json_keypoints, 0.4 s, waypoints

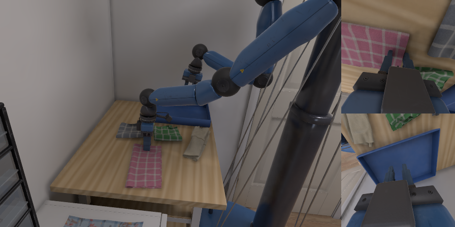R 361 -273 162, 18 0 -98, 97 -17 18, 24. L 543 1 13, 0 5 -100, 0 -100 -5, 32. Base. Camera 480 828 583, -3 -90 -44, -100 0 6
{"right": {"points": [339.6, -273.2, 279.9, 339.7, -269.3, 158.0, 382.3, -276.9, 165.7]}, "left": {"points": [542.8, -5.3, 133.2, 543.3, -25.1, 12.0, 543.5, 26.6, 14.6]}, "base": [0.0, 0.0, 0.000]}

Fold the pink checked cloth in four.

{"right": {"points": [340.2, -273.2, 279.9, 340.3, -269.2, 158.0, 382.9, -276.8, 165.7]}, "left": {"points": [542.8, -1.6, 130.7, 543.4, -16.2, 9.7, 543.6, 26.8, 12.2]}, "base": [-0.1, 0.0, 0.000]}
